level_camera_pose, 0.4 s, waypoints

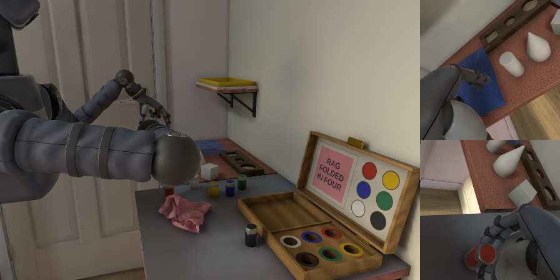R -134 387 880, 0 100 0, 40 0 92, 22, tips 15 28 124, 24 65 126, 6 65 125, -10 40 63, -21 39 57. L -235 266 1204, 0 100 0, -96 0 -29, 96, tips 15 12 123, 23 -106 124, 6 -106 125, -10 -40 67, -21 -39 60. Base. Camera 1216, 0 26 96, 100 0 0
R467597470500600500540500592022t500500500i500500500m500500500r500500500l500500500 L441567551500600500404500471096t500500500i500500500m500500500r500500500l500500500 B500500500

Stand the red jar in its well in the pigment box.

R469584469500600500548500588006t502515496i499491498m500494498r500500496l500501496
